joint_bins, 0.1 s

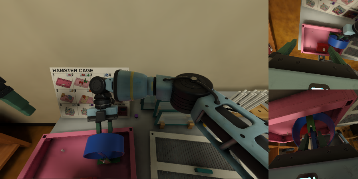R joints 115 -10 -98 69 132 -95 73, 329 118 884, -70 -6 -71, 9 -100 0, 30. L joints 143 73 -77 129 120 -113 62, 330 329 1081, -2 1 -100, -1 -100 -1, 110. Torso joints 374. Base. Head 0 45. Camera 207 0 1278, 71 0 -71, 0 -100 0

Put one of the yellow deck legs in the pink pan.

130 127 130 122 129 123 126 131 128 128 128 128 128 128 128 255 128 128 128 128 128 128
